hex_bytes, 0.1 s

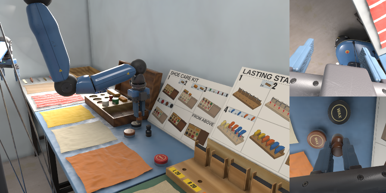R -29 450 1114, 1 100 0, 84 0 55, 23. L -845 381 1534, 0 100 0, 98 0 -21, 94. Base. Camera 548, 0 31 95, 100 0 0

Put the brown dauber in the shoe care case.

8F281D7B2800800800FFF800800800800800800000800800800
